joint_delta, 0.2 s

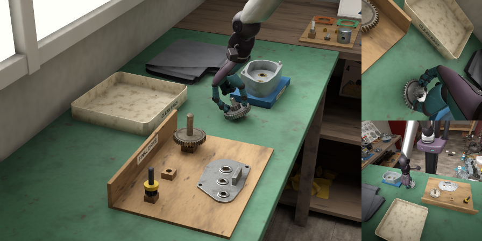R joints -10 48 -12 98 22 24 -28, 534 26 41, -41 -11 -91, 89 18 -42, 40, tips 15 20 124, 23 74 125, 6 74 125, -10 40 66, -22 40 60. Torso joints 690. Camera -77 1358 770, 45 -76 -47, -86 -51 1

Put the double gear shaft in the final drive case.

R500500500500500500500490t500505500i500495500m500495500r500500500l500500500
